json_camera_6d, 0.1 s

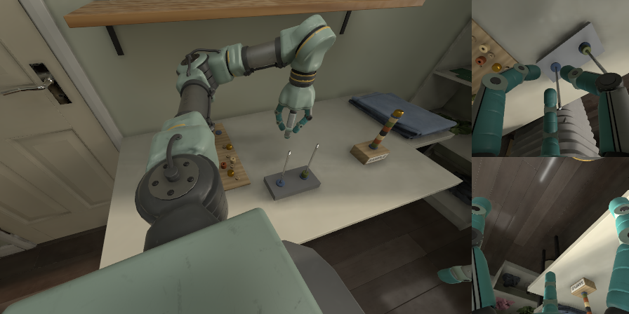R 407 189 266, 0 70 72, -38 -66 64, 142, tips 0 -82 147, 71 41 147, -71 41 147. L 165 -85 560, 1 70 72, 98 -14 12, 29, tips 0 22 147, 20 -11 147, -19 -11 146. Base. Head 67 46. Camera 551, 0 -69 -72
{"right": {"position": [0.407, 0.189, 0.266], "rotation": [-0.923, 0.277, -0.267, -0.384, -0.662, 0.643], "gripper": 0.142, "thumb": [0.000, -0.082, 0.147], "index": [0.071, 0.041, 0.147], "middle": [-0.071, 0.041, 0.147]}, "left": {"position": [0.165, -0.085, 0.560], "rotation": [-0.182, -0.705, 0.685, 0.983, -0.137, 0.120], "gripper": 0.029, "thumb": [0.000, 0.022, 0.147], "index": [0.020, -0.011, 0.147], "middle": [-0.019, -0.011, 0.146]}, "base": [0.000, 0.000, 0.000], "head": [1.177, 0.799]}

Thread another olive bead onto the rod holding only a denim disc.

{"right": {"position": [0.408, 0.189, 0.266], "rotation": [-0.923, 0.277, -0.266, -0.384, -0.663, 0.643], "gripper": 0.142, "thumb": [0.000, -0.082, 0.147], "index": [0.071, 0.041, 0.147], "middle": [-0.071, 0.041, 0.147]}, "left": {"position": [0.105, -0.080, 0.610], "rotation": [-0.118, -0.712, 0.692, 0.993, -0.084, 0.083], "gripper": 0.029, "thumb": [0.000, 0.022, 0.147], "index": [0.020, -0.011, 0.147], "middle": [-0.019, -0.011, 0.146]}, "base": [0.000, 0.000, 0.000], "head": [1.175, 0.799]}
